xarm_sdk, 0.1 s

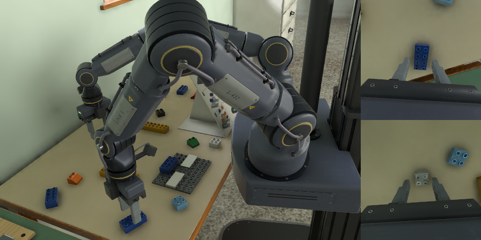R 650 -70 45, 0 0 -100, -58 -82 0, 48. L 417 290 45, 0 0 -100, -76 65 0, 48. Base. Camera 141 846 639, 20 -85 -49, -98 -18 -7
right.set_servo_cartesian([649.8, -70.0, 44.9, -180.0, -0.1, -35.3])
right.set_gripper_position(368)
left.set_servo_cartesian([416.8, 290.4, 45.2, -179.8, -0.1, -130.8])
left.set_gripper_position(374)
base.move(0.0, 0.0, 0.0)

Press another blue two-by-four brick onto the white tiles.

right.set_servo_cartesian([649.8, -69.9, 44.8, -180.1, -0.2, -35.1])
left.set_servo_cartesian([416.1, 289.3, 38.4, -179.8, -0.1, -130.8])
base.move(0.1, 0.1, 0.0)
